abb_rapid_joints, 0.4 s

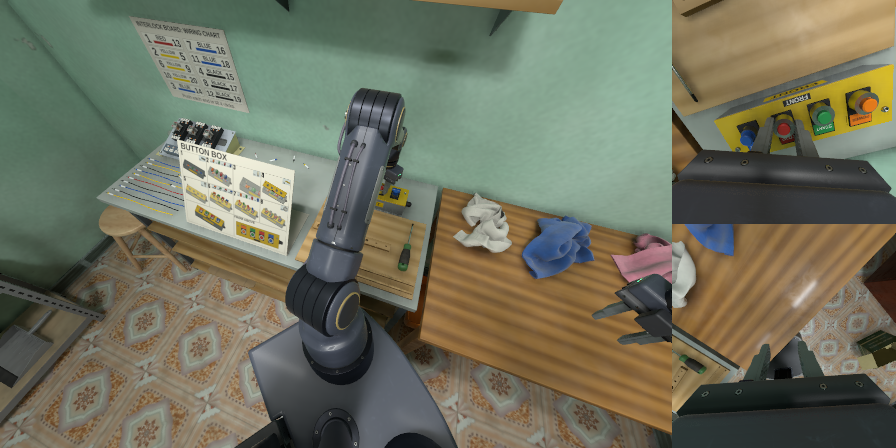R joints -6 37 18 79 -30 75 35, 523 -117 1036, 0 0 -100, -8 -100 0, 39. L joints 24 43 -20 75 -3 52 160, 471 519 862, 0 0 -100, -28 96 0, 28. Torso joints 529. Base. Head 60 55. Camera 10 63 1532, 29 49 -82, 86 -50 0
T_ROB_R: MoveAbsJ [-5.8,37.0,17.6,79.1,-30.2,75.0,35.5], vmax, fine, tool0;
T_ROB_R: g_MoveTo 39.1;
T_ROB_L: MoveAbsJ [24.1,43.0,-20.0,74.6,-2.9,51.6,160.2], vmax, fine, tool0;
T_ROB_L: g_MoveTo 28.3;
Set_torso [529.1];
Set_base [0.0,0.0,0.0];
Set_head [59.7,55.2];

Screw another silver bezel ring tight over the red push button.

T_ROB_L: MoveAbsJ [30.5,41.9,-9.2,74.7,-12.5,52.2,111.5], vmax, fine, tool0;
T_ROB_L: g_MoveTo 0.0;
Set_base [-0.2,0.0,0.0];
